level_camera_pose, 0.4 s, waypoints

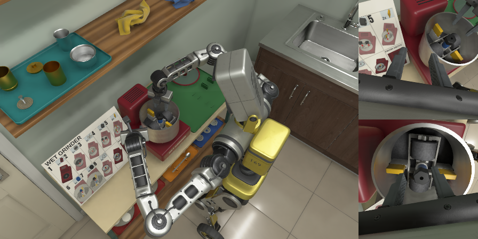R -91 1091 847, -1 100 5, 93 3 -37, 46. L -195 1023 666, -13 64 76, 99 0 17, 40. Base. Camera 1348, 0 82 57, 100 0 0
R477773462499600505593503463046 L451756416487564576599500517040 B500500500

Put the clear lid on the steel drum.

R491776499484594531599515503046
